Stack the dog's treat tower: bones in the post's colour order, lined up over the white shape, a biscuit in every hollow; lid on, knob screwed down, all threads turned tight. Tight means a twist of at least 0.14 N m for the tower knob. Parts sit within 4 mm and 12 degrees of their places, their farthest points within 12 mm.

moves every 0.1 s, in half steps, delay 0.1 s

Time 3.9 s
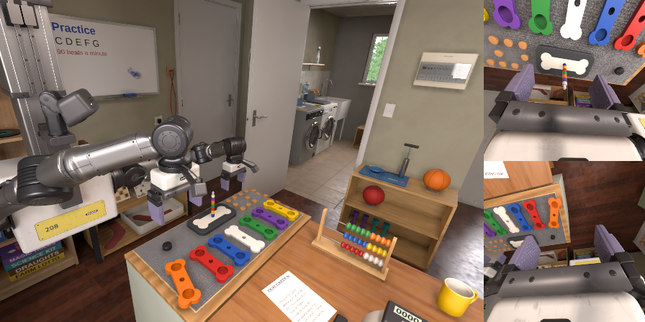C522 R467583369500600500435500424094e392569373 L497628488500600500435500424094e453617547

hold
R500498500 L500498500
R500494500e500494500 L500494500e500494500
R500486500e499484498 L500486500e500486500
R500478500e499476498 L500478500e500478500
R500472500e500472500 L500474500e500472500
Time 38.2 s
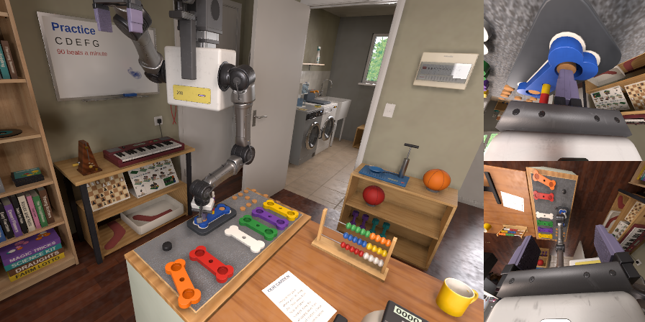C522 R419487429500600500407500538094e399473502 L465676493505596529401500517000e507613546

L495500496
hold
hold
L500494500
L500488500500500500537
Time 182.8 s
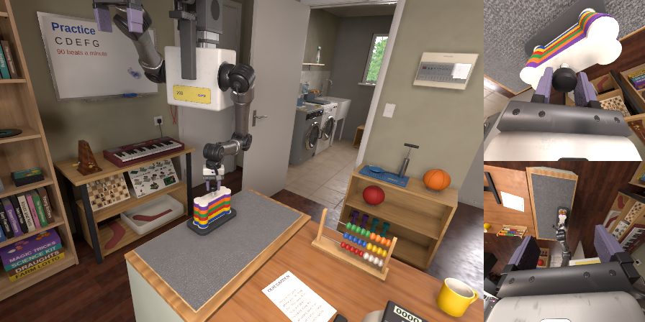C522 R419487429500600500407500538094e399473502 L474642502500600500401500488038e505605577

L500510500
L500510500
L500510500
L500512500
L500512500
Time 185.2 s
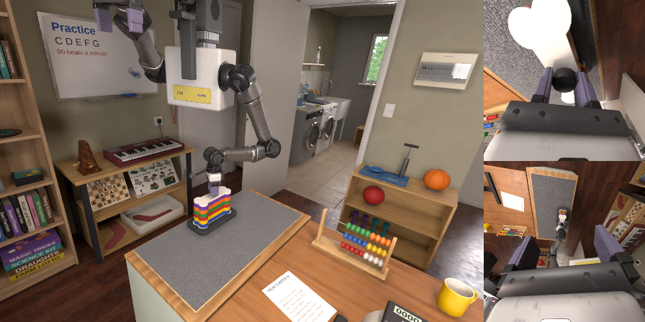C522 R419487429500600500407500538094e399473502 L474647502500600500480500598038e540604549

L498502499500604500500e543478421
L498502499500604500500
L498502499498604499500
L498502499498600499500
L498502499500576500500
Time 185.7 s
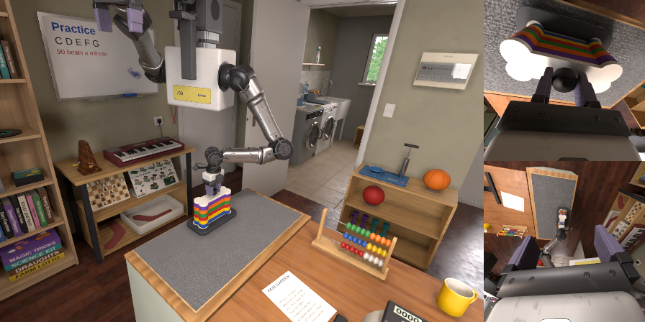C522 R419487429500600500407500538094e400473502 L474647501500600500574500568038e552596524

L498502501500550500500
L498502501498536499500
L499502502500534500500
L499502502500534500500
L499502502500538500500
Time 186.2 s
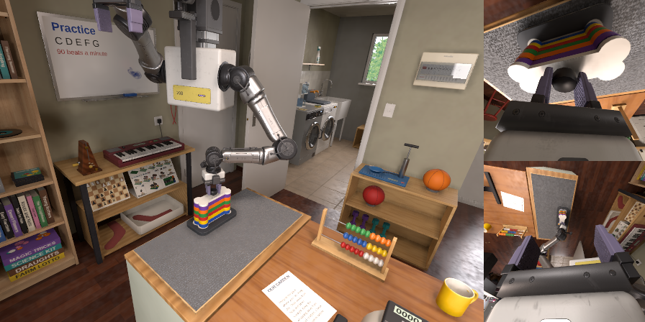C522 R419487429500600500407500538094e400473502 L474647501500600500592500538038e554594517

L498502501500562500500e502488469
L499502502500580500500
L499502502500558500500
hold
L499502502500504500500
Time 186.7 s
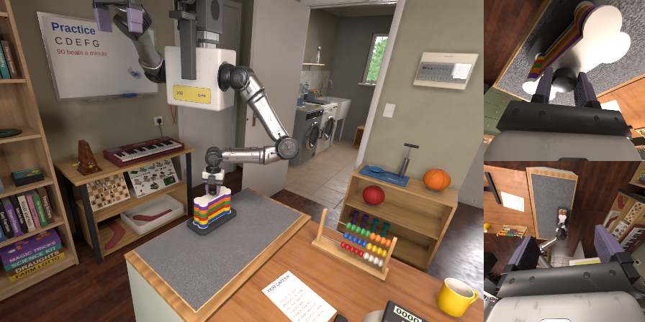C522 R419487429500600500407500538094e400473502 L474647501500600500600500490038e555590509

hold
hold
L500500500500500500500
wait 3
L500500500500500500510
L500500500500500500509
hold
hold
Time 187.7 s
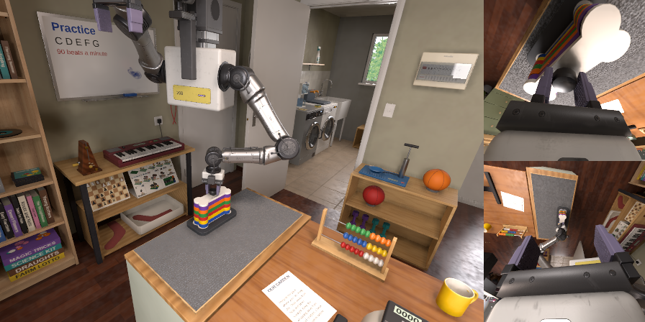C522 R419487429500600500407500538094e400473502 L474647501500600500599500489038e555590508

hold
hold
L500500500500496500500
L500502500500464500500
L499502502500424500500
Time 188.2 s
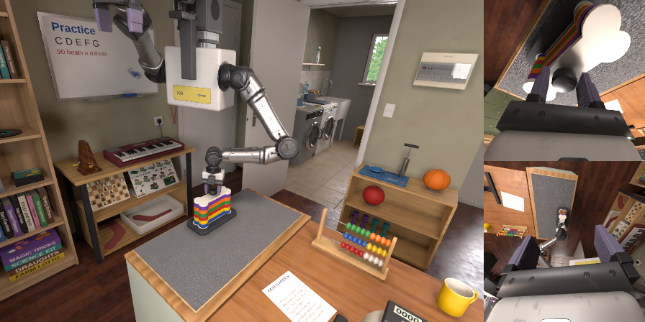C522 R419487429500600500407500538094e400473502 L474647501500600500600500492047e555590509

L499502504500400500500
L500500500500396500500e488528567
L501500498500396500500
L500502500500396500500
L500502500500396500500
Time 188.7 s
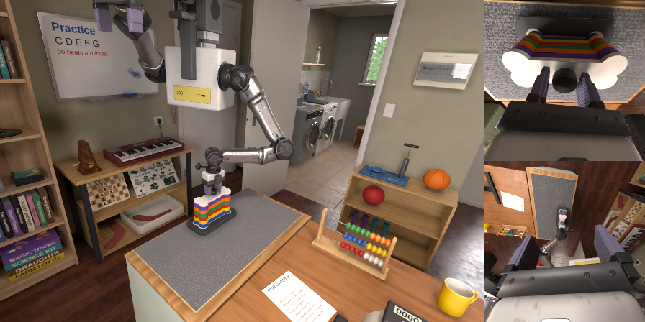C522 R419487429500600500407500538094e399473502 L474647501500600500568500573047e552596523

L500500500498396499500e466528584
L499500502498396499500
L499500502500394500500
L500500500500396500500
L500500500500396500500
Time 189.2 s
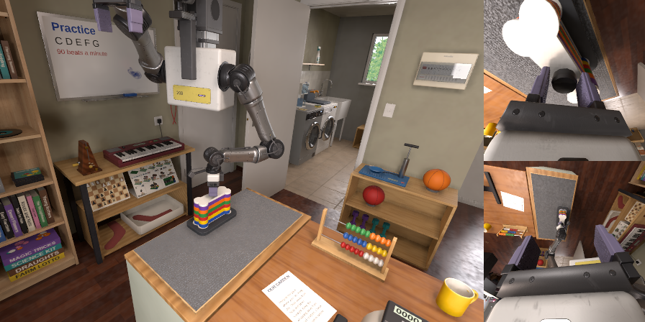C522 R419487429500600500407500538094e399473502 L474647501500600500480500598047e543603544

L500500500500396500500e427516585
L500500500500396500500
L499500502498396499500
L500500500498396499500
L498500499500396500500
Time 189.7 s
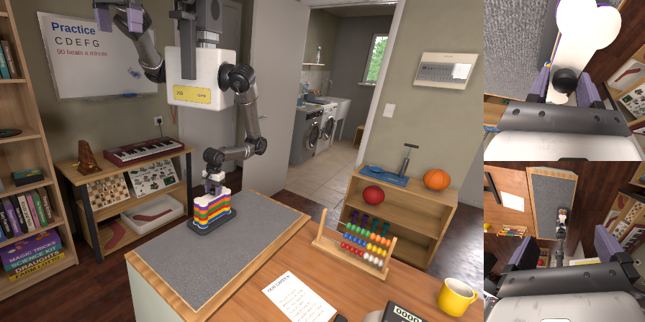C522 R419487429500600500407500538094e400473502 L474647502500600500405500531047e519606569

L498500499500396500500
L500500500498396499500
L500500500498396499500e434490527
L500500500500396500500e475496510
L502500499500400500500e502500499
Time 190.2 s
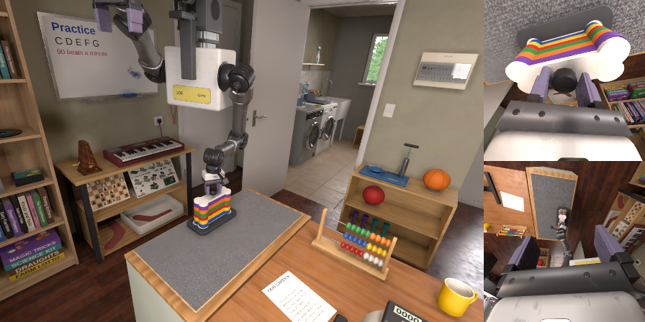C522 R419487429500600500407500538094e399473502 L474648502500600500419500441047e499604579

L500500500500430500500e507502498
L500500500500470500500
hold
L498500499500500500460
L500500500500502500460
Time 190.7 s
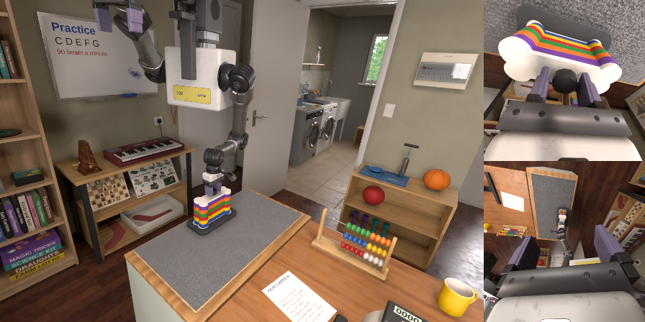C522 R419487429500600500407500538094e400473502 L474648502500600500442500419047e500605579

L500500500500502500460
L500500500500500500460
L500500500500500500490
L500500500500500500490
L500500500500504500490
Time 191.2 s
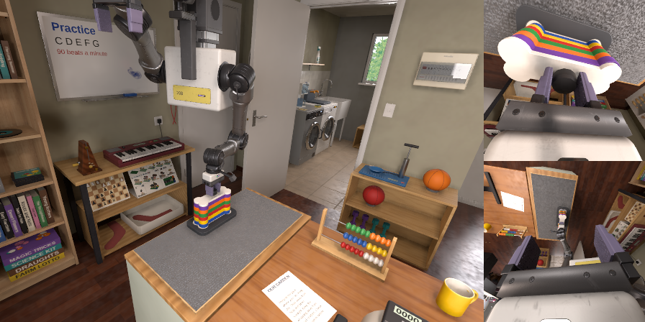C522 R419487429500600500407500538094e400473502 L474648502500600500442500419039e500605579

L500500500500536500500
L500500500500580500500e589510464
L500500500500606500500
L500500500500612500500
L500500500500612500500
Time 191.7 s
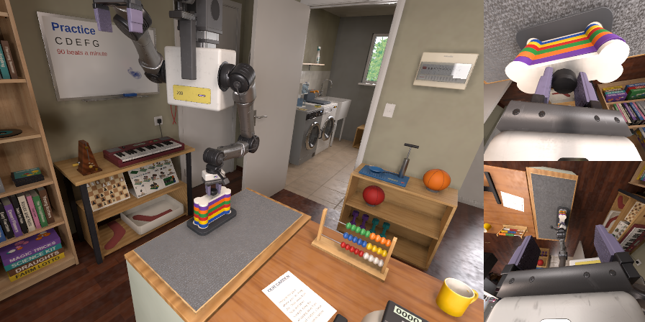C522 R419487429500600500407500538094e400473502 L474648502500600500407500464039e514606572

L500500500498614499500
L500500500498612499500
L500500500500612500500
L500500500501612498500
L500500500499612498500
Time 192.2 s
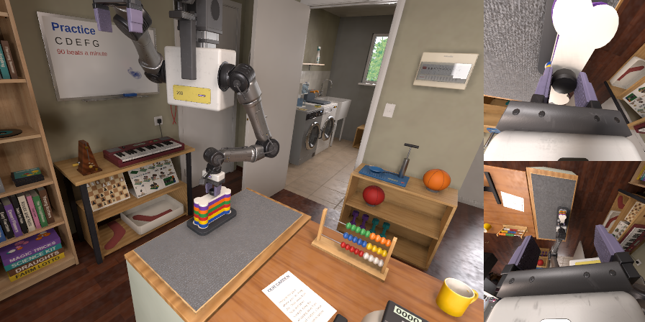C522 R419487429500600500407500538094e399473502 L474648502500600500428500569039e542603546

L500500500498612499500
L500500500498612499500
L500500500499612498500
L500500500498612499500
L500500500498614499500
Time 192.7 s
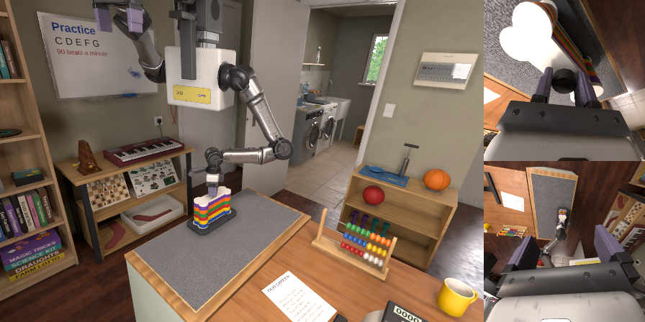C522 R419487429500600500407500538094e399473502 L474648502500600501511499599039e551597527

L500500500498612499500
L500500500498612499500
L500500500498612499500
L498500499498612499500e500478448
L498500499498612499500
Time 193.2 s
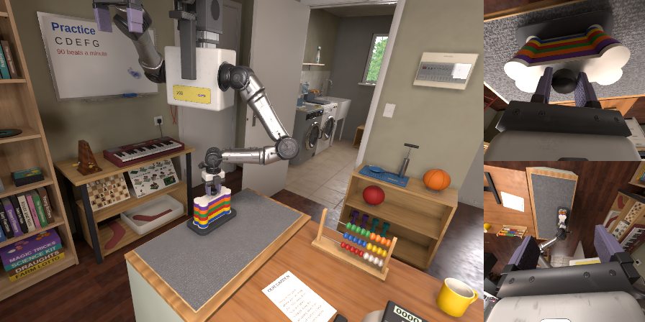C522 R419487429500600500407500538094e399473502 L474648502500600501591499542039e554590508

L498500499498612499500
L498500499498612499500
L498500499498612499500
L498500499500614500500
L498500499500614500500
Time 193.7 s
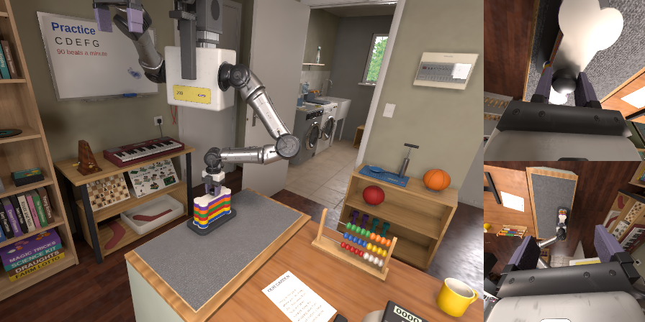C522 R419487429500600500407500538094e399473502 L474648502500600500584500445039e553583495

L498500499500610500500
L498500499500574500500
L498500499500532500500
hold
hold
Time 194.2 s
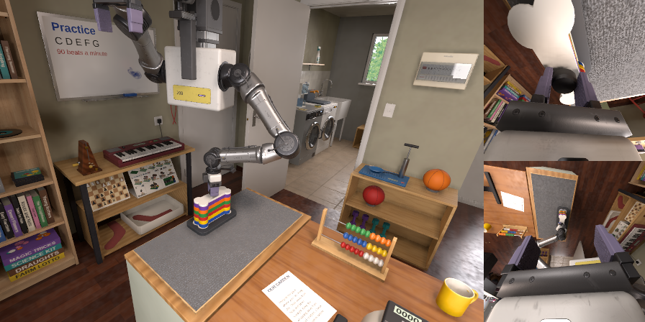C522 R419487429500600500407500538094e399473502 L474648502500600500533500406039e551579486

L498500499500500500510
L498500499499500502508
hold
hold
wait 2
L502500501500496500500
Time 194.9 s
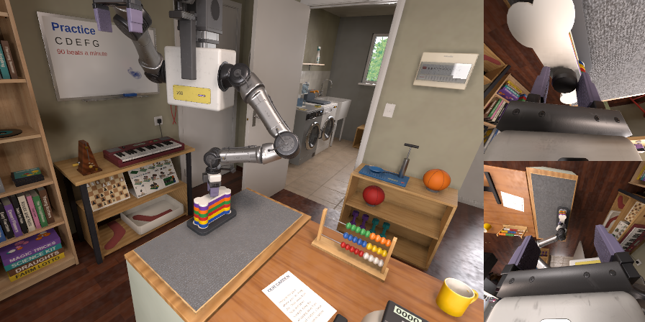C522 R419487429500600500407500538094e399473502 L474648501500600500533500406047e551579486

L502500501500464500500e505512520
L500500500500422500500
L499500502500396500500
L500500500500390500500
L500500500500388500500
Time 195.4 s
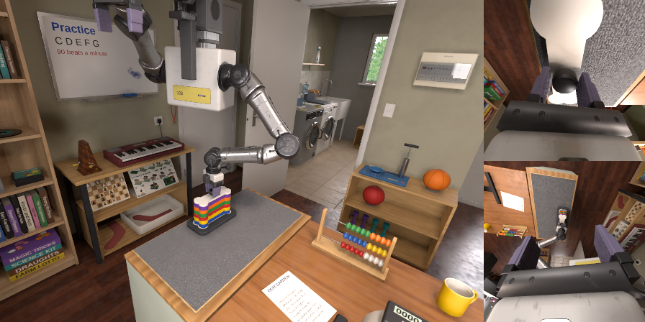C522 R419487429500600500407500538094e400473502 L474648501500600500579500438047e553583494

L500500500500390500500
L500500500500390500500
L500500500500388500500e503526557
L500500500500388500500
L499500502500390500500
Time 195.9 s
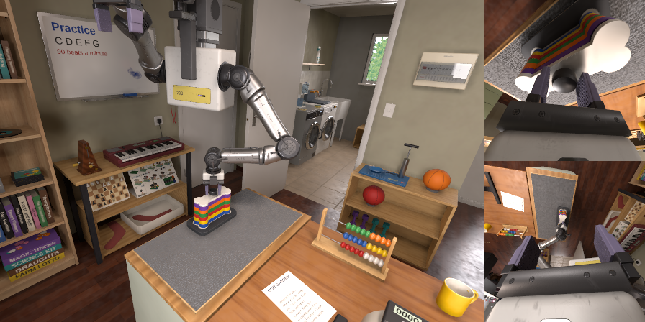C522 R419487429500600500407500538094e399473502 L474648501500600500594500534047e554589507

L500500500498390499500
L500500500500390500500
L500502500499388502500
L502502501500388500500e483530578
L499500502500390500500
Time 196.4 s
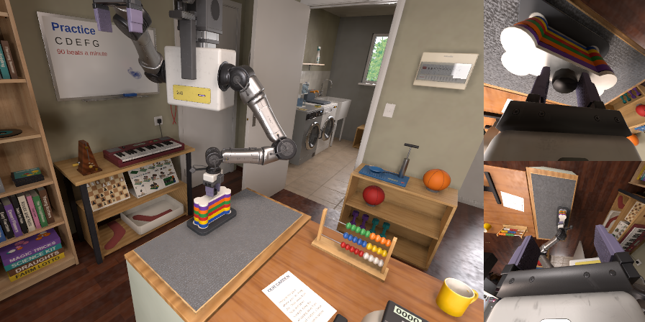C522 R419487429500600500407500538094e399473502 L474648501500600500531500595047e553595520

L499500502500390500500
L501500498498390499500
L500500500498390499500
L500500500500390500500
L500500500500390500500e431522593
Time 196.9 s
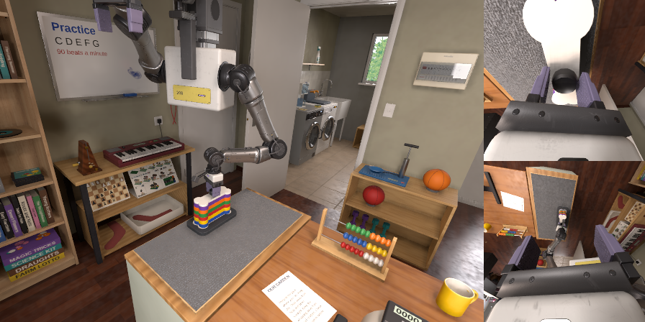C522 R419487429500600500407500538094e399473502 L474648502500600500436500577047e545602542

L500500500500390500500
L498500501500390500500
L500500500498390499500
L500500500498390499500
L500500500498390499500
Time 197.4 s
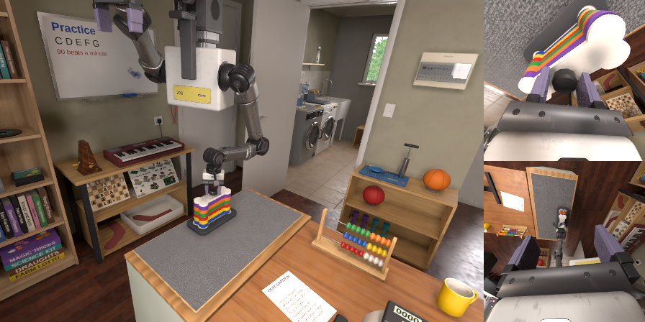C522 R419487429500600500407500538094e399473502 L474648502500600500401500487047e524606565

L498500499500394500500
L498500499500426500500
hold
hold
L500500500500500500460
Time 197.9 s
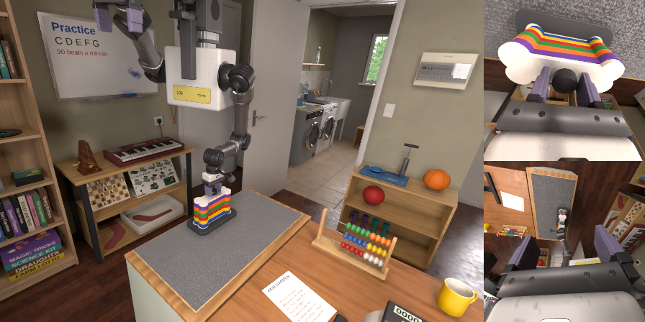C522 R419487429500600500407500538094e399473502 L474648502500600500435500424047e503605578

L498500499500500500460
L500500500500500500460
L500500500500500500460
L500500500500500500490
L500500500500500500490
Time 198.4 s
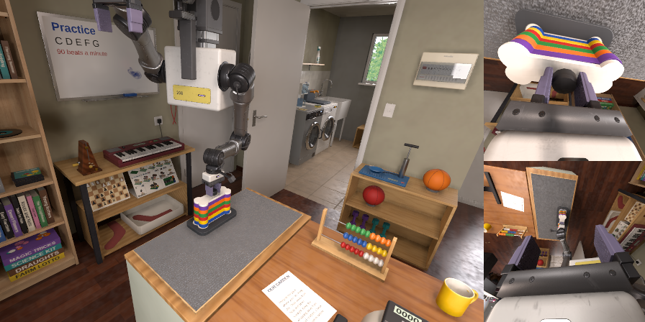C522 R419487429500600500407500538094e399473502 L474648502500600500435500424038e503605578

L500500500500504500490
L500500500500536500500e546506484
L500500500500578500500
L500500500500602500500
L500500500500608500500
L500500500500610500500
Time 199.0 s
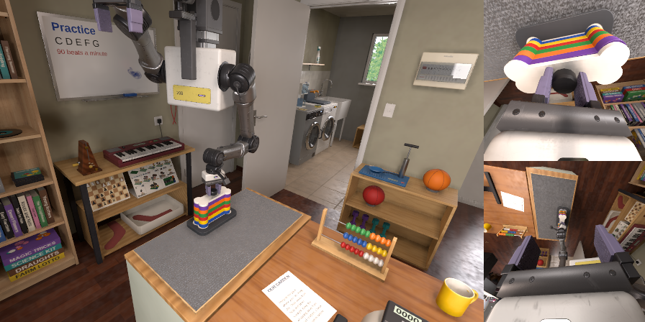C522 R419487429500600500407500538094e400473502 L474648502500600500408500460038e517606571

L500500500500610500500
L500500500500610500500
L500500500498610499500
L500500500498610499500
L500500500500608500500
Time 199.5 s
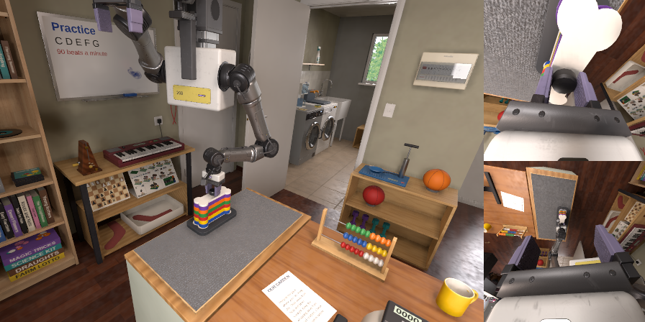C522 R419487429500600500407500538094e399473502 L474648502500600500423500563038e543603545

L500500500500608500500
L500500500498608499500
L500500500499610498500
L500500500499610498500
L500500500498608499500
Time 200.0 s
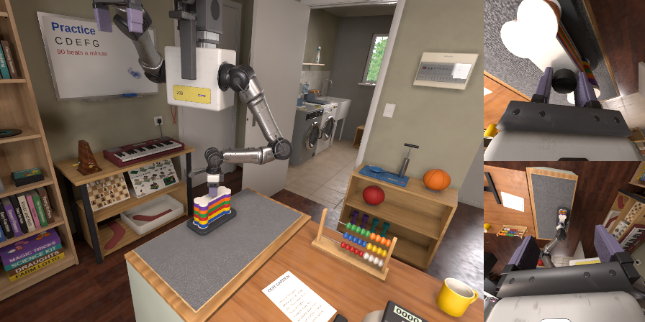C522 R419487429500600500407500538094e399473502 L474648502500600500501500600038e551597527

L500500500498608499500
L500500500498608499500
L500500500498610499500
L500500500498610499500
L500500500498608499500e499478452
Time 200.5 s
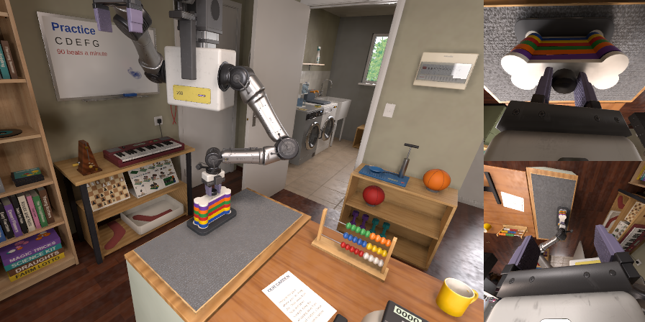C522 R419487429500600500407500538094e399473502 L474648502500600500589500546038e554588505

L498500499498608499500
L498500499500608500500
L498500499500610500500
L498500499498608499500
L498500499498608499500
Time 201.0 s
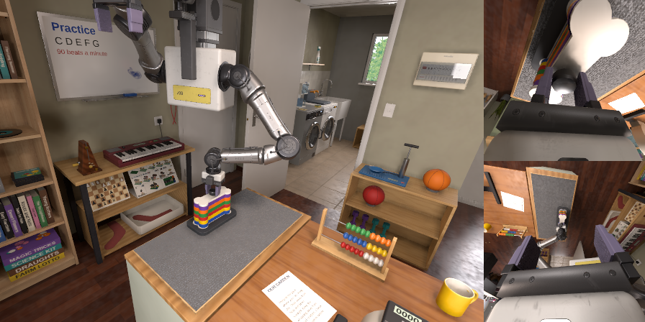C522 R419487429500600500407500538094e400473502 L474648502500600500592500460038e553583495

L498500499500610500500
L498500499500610500500
L498500499498606499500e488482468
L498500499498572499500
L498500499498530499500
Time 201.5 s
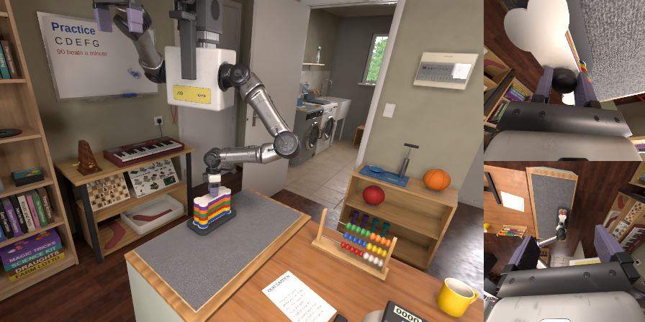C522 R419487429500600500407500538094e400473502 L474648502500600500517500401038e550578485

hold
hold
L498500499498500499510
L498500499498500499509
hold
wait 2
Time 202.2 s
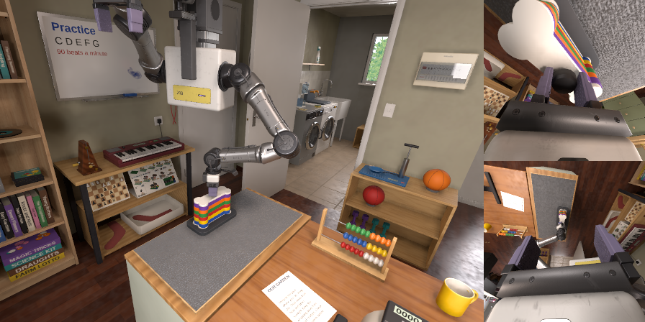C522 R419487429500600500407500538094e399473502 L474648502500600500504500400042e550577483

hold
L502500501500496500500
L500500500500464500500
L500500500500422500500
L499500502500396500500
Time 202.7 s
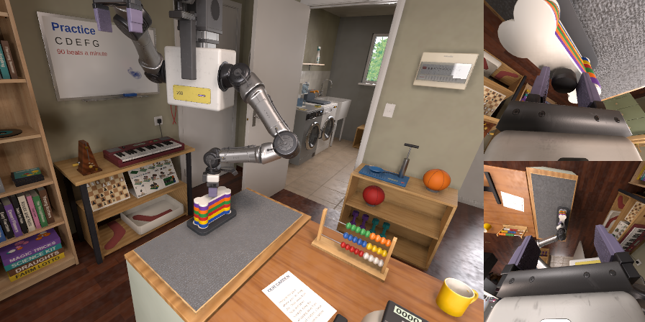C522 R419487429500600500407500538094e399473502 L474648501500600500513499401047e550578484

L502500501500390500500
L501500498499388502500
L500500500499388502500
L500500500500390500500e509526550
L500500500500390500500
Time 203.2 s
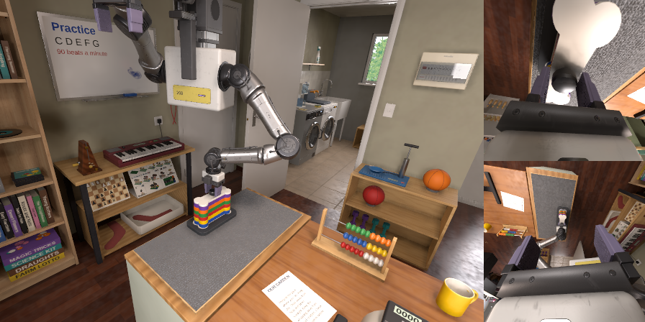C522 R419487429500600500407500538094e399473502 L474648501500600500590500456047e553583494

L500500500500390500500
L500500500500388500500
L499500502500388500500
L499502502500390500500
L500500500498390499500
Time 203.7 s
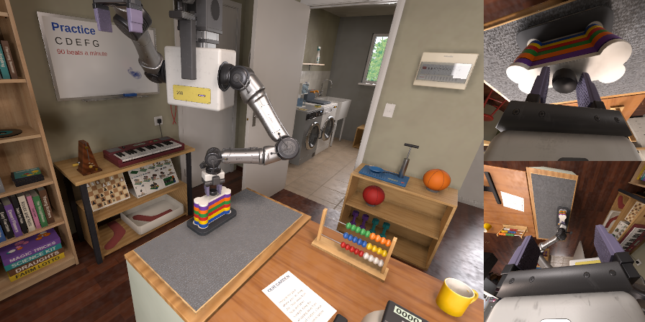C522 R419487429500600500407500538094e399473502 L474648502500600500585499552047e554590508

L500500500498390499500e491530570
L500500500499390502500
L500500500499390502500
L501500498500390500500
L498500499500390500500
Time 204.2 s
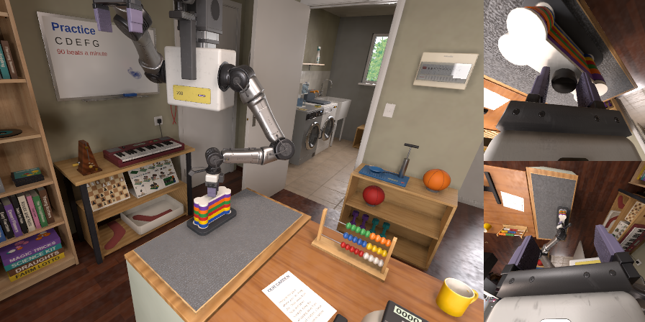C522 R419487429500600500407500538094e400473502 L474648501500600500502500600047e552597526

L499500502500388500500e456528592
L499500502500390500500
L499502502500390500500
L501502498498390499500
L500500500500390500500
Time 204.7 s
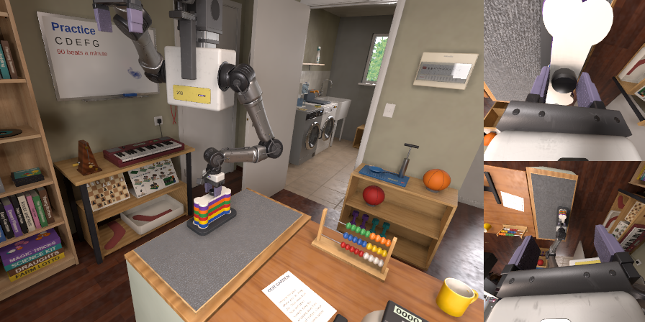C522 R419487429500600500407500538094e399473502 L474648502500600500416499555047e540604549

L500500500500390500500
L500500500500390500500
L499500502498392499500
L498500501498426499500
hold
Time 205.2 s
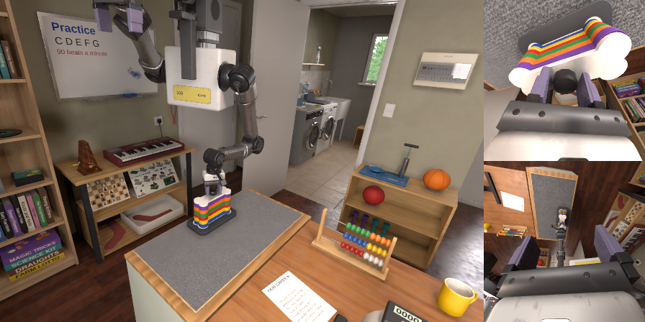C522 R419487429500600500407500538094e399473502 L474648502499600500409500459047e518606570

hold
L501498498500500500460
L500500500500500500460
L500500500500500500460
L500500500
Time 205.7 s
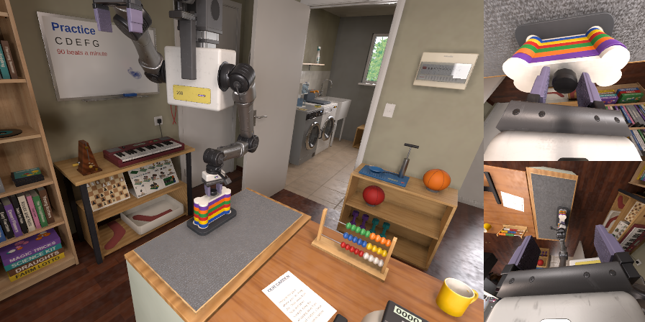C522 R419487429500600500407500538094e399473502 L474648502500600500416500446047e514606573

hold
L502500501500500500461
L500500500500504500500
L500500500500536500500
L500500500500580500500
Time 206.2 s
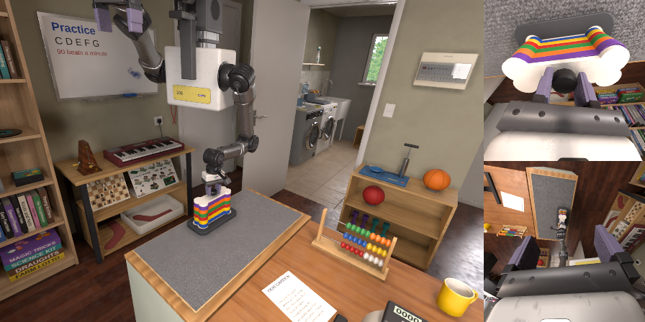C522 R419487429500600500407500538094e399473502 L474648502500600500415500447038e514606573

L500500500500604500500
L500500500501612498500
L500500500501612498500
L500500500500612500500
L500500500499612498500
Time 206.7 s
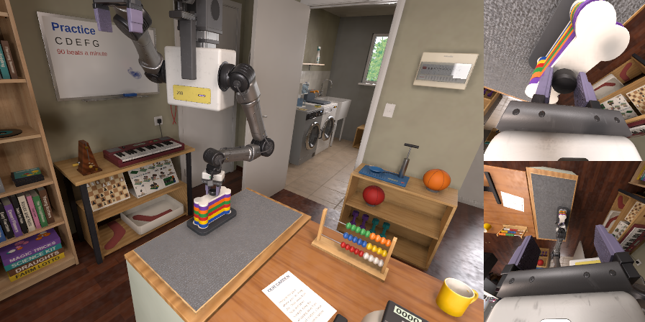C522 R419487429500600500407500538094e399473502 L474648502500600500405500530038e535605556

L500500500499610498500
L500500500499610498500
L500500500499610498500
L500500500499610498500
L498500499498612499500
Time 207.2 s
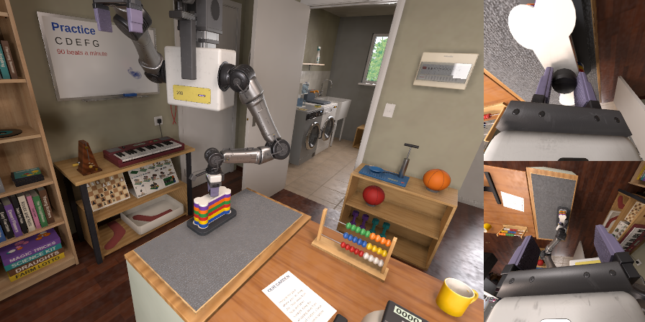C522 R419487429500600500407500538094e399473502 L474648502500600501475499597038e550599532

L498500499498612499500
L498500499498610499500
L498500499498610499500
L498500499498610499500
L498500499498612499500
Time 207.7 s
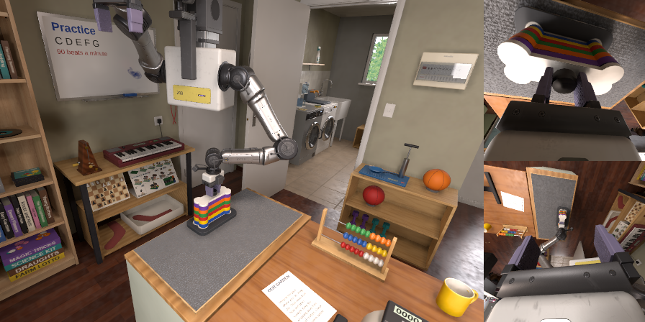C522 R419487429500600500407500538094e399473502 L474648502500600501576499565038e554590508

L498500499498610499500
L498500499498610499500e498478456
L498500499500610500500
L498500499500612500500
L500500500499610502500
